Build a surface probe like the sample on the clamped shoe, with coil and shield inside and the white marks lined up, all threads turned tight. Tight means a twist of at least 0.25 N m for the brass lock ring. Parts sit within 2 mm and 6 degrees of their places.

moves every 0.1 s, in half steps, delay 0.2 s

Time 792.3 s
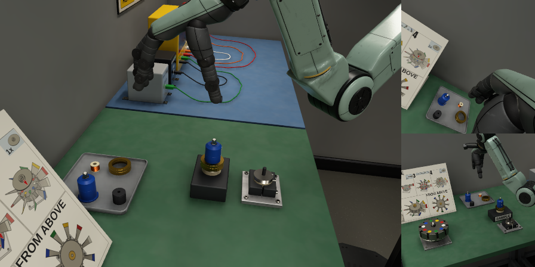C531 R488558386500600500405500531115t519487648i527625649m505626650r484626645e568565408

hold
Rm500498500
Ri497500500m500477498r500488501
Ri495500500m501448482r500451492
Ri493500499m502435455r502430465
Rm502453449r503439438
Rm502479464r504471444
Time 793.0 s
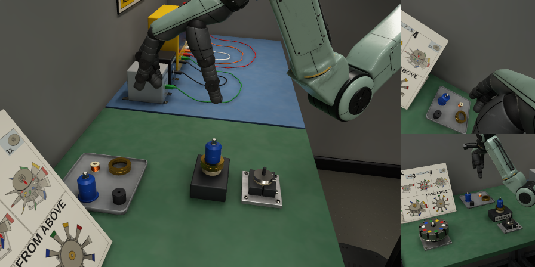C531 R488558386500600500405500531092t519487648i522623649m506573631r483577636e568565408

hold
Rm500498492
Ri500501500m500500494
R487504509500502500500t500503501i500497500
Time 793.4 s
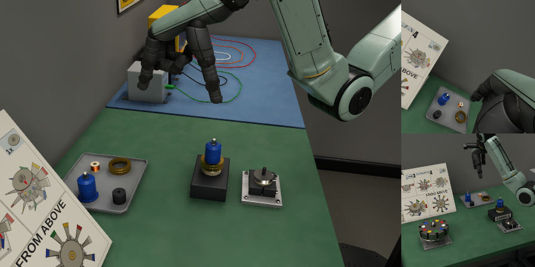C531 R488558386500600500405500531081t520487647i520621650m508552595r487548581e568565408

R468512519500504500500t500507501i500494500
R449522531500506500500t500510501i500491500
R432532544500508500500t500511500i500490500
R425538547500512502500t500510500i500490500
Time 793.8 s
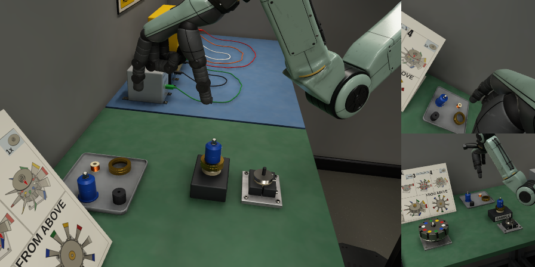C531 R482560390500600500406500533071t520494649i520614650m508553590r487548580e566564411

R427542547500514502500t500510500i500489500
R429548546500514502500t500511500i500489500
R430550544500514502500t500512500i500489500
R432552542500514504500t500511500i500489500
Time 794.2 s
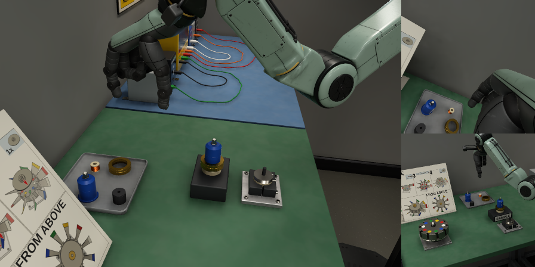C531 R465570400501600500409501542051t520507649i520601650m508553590r487548580e561560417

R434556542500514504500t500510500i500489500
R436560540500512504500t500510500i500489500
R440562538500512502500t500510500i500495500
R451556531500510502500t500510500i500495500
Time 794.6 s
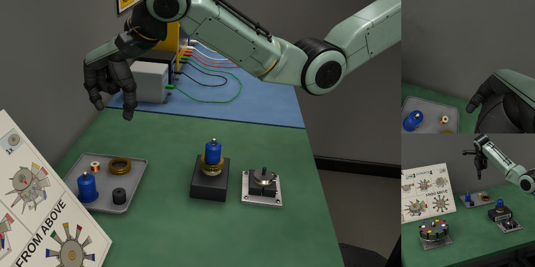C531 R450583410501600500414501551031t520520649i520587650m508553590r487548580e555555422

R462544524500506504500t500503499i500494499m500500499r500500499
R477528514t501513497i502481496m500500497r500500497
R491510505500502504500t500501500i500499500m500500501r500501500
Rt500502500i500499500m500500501
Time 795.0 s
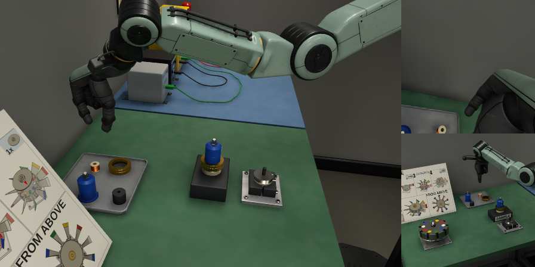C531 R442593415501600500417501555017t520529648i521578649m508552588r487548579e551549424

Rt499497502i498510502r500500501
Ri499505501
R500506500
R500520500e500518500
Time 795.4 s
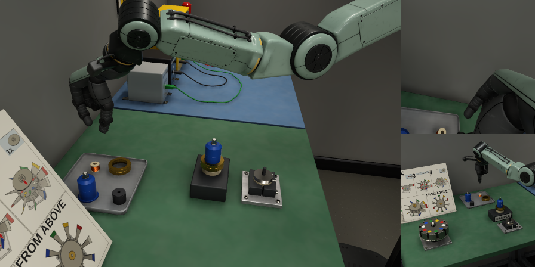C531 R442593415500600500417500556017t520530649i520581650m508552590r487548580e552550424

R500534500e500534500
R500544500e500542500
R500544500e500542500
R500536500e500540500
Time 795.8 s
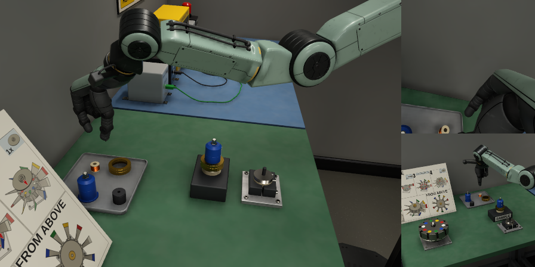C531 R442599415500600500417500556018t519530649i520582650m508552590r487548579e552554424

R500520500e498530500
hold
hold
hold
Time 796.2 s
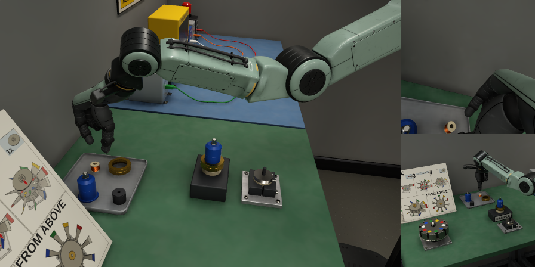C531 R442606415500600500417500556018t519530649i520582650m508552590r487548579e552563424

hold
hold
R492524503
R481546506
R484558504
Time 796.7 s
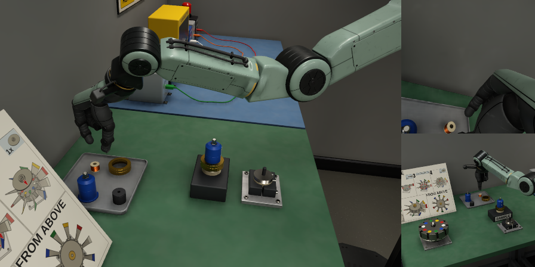C531 R441606415500600500417500556018t519530649i520582650m508552590r487548579e551562424

R490560503
R496550502
R500534500
R502518498
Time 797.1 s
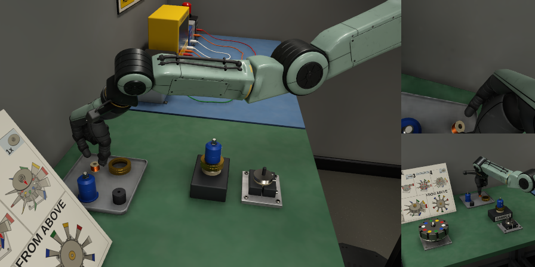C531 R438619416500600500417500556018t519530649i520582650m508552590r487548579e549558424

hold
R500500500
hold
Rt500504500i500497500
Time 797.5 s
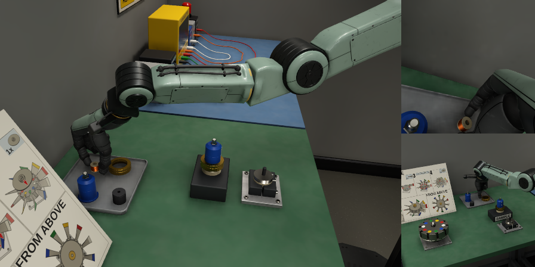C531 R439622416500600500417500556018t519530649i520582650m508552590r487548579e549558424

Rt500507500i501494500
Rt500507500
Rt500506500i501494500
Rt500506500i500494500
Rt500506500i500494500
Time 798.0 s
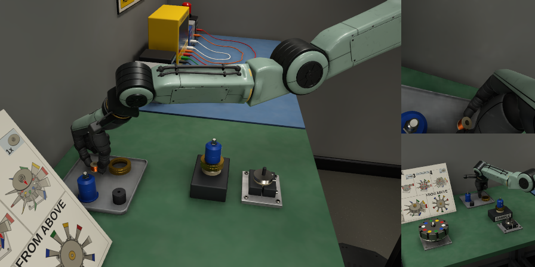C531 R439622416500600500417500556009t520537649i521576650m508552589r487548579e550559424

Rt500504499i500496499
Rt500508497i501492497m500500497r500500498
Rt501512495i502488495m500500496r500500496
Ri502489496
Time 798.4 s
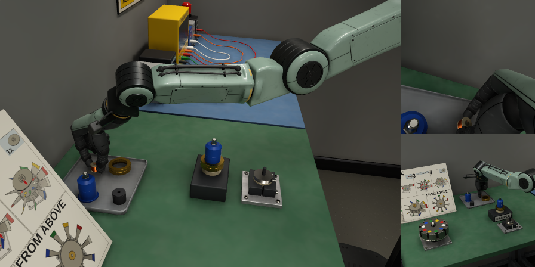C531 R439622416500600500417500556006t519539650i521574651m508552589r487548579e550559424

Rt502514496i502488496m500500496r500500496
Rt502513497i502488497m500500496r500500497
Rm500500496r500500497
Rm500500496r500501497
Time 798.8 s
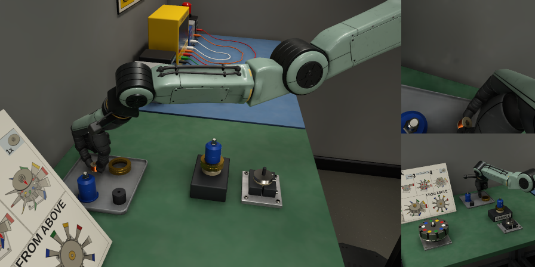C531 R439622416500600500417500556005t519539648i521573650m508553584r487548575e550559424

hold
R500498500m500500496r500501497
R500490500e498488500
R500476500m500501497r500501497e498474500
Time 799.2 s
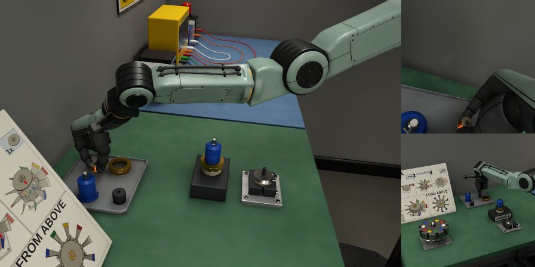C531 R439622416500600500417500556005t519540649i521574650m508553580r487549571e550558424

R500462500e498462500
R502452500e500458500
R500444500m500500499r499502499e500458500
R500452500e500460500
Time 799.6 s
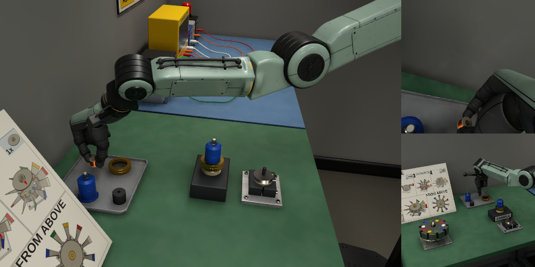C531 R439616416500600500417500556005t519540649i521574650m508554577r487550568e549551424

R500460500e500460500
R500462500e500460500
R500462500e500460500
R502462500e500460500
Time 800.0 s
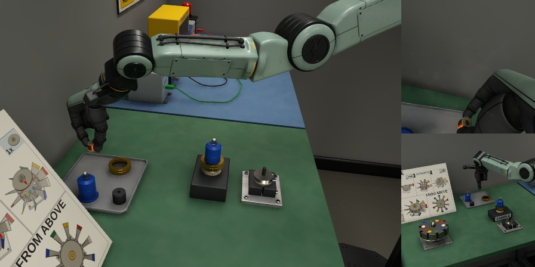C531 R438606416500600500417500556005t519540649i521574650m508554576r486552567e550544424

R502466500e500456500
R500480500e498464500
hold
R500500502
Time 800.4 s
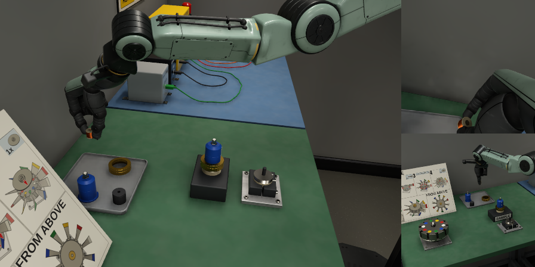C531 R439597416500600500417500556005t519540649i521574650m508554576r486552567e549533424

hold
hold
hold
R511490513
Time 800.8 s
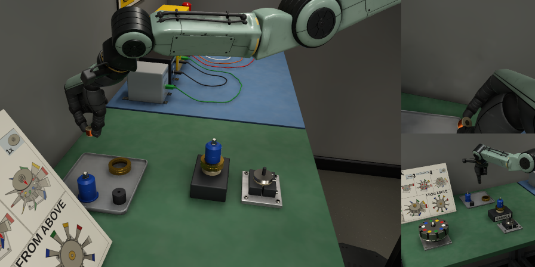C531 R438597416500600500417500556005t519540649i521574650m508554576r486552567e549533424

R520482526
R531480529
R540478528
R544480526500500498500
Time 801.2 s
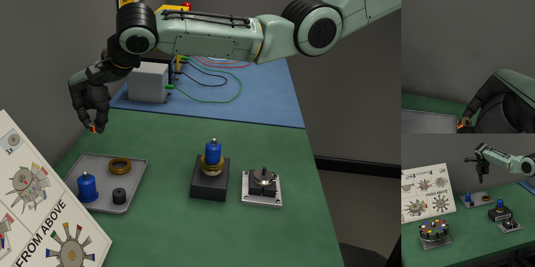C531 R441595419499600500417500556005t519540649i521574650m508554576r486552567e554543427

R548480523
R558482520
R569482519
R579482514
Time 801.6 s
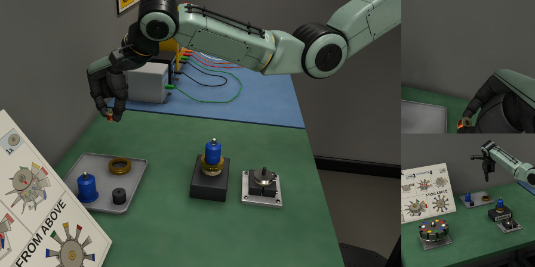C531 R450591424499600500417500556005t519540649i521574650m508554576r486552567e560552430

R588482508t503513496
R594484503
R599488499
R599492495
